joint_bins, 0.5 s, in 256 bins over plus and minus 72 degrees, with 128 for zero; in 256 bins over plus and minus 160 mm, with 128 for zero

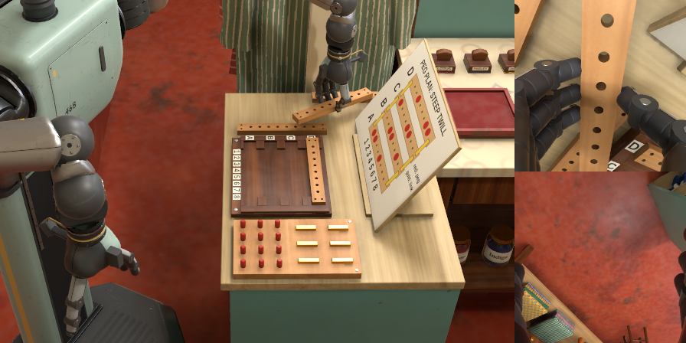R joints 157 60 -143 119 -85 29 45, 421 -381 282, -1 0 -100, 0 100 0, 126, tips 0 -75 145, 23 74 147, 0 74 147, -23 74 147. L joints 100 73 -117 78 -74 7 -119, 472 587 45, 0 -1 -100, 83 -56 0, 26, tips 0 22 144, 23 -22 146, 0 -22 146, -23 -22 146. Torso joints 778. Base. Camera 1007 -999 1300, -32 67 -67, 90 44 1

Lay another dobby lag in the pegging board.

128 128 128 128 128 128 128 255 128 128 128 128 128 128 128 128 128 128 128 128 125 126 135 171 130 112 230 23 128 128 128 128 128 128 128 128 128 128 128 128 128 128 128 128
